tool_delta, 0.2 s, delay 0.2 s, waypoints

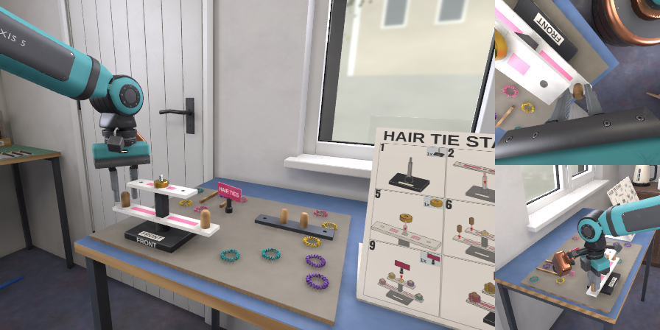R -279 213 567, 0 100 1, -84 1 -55, 26. Camera 1059, 1 23 97, 100 -3 0

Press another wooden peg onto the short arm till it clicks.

R505491440500500500507
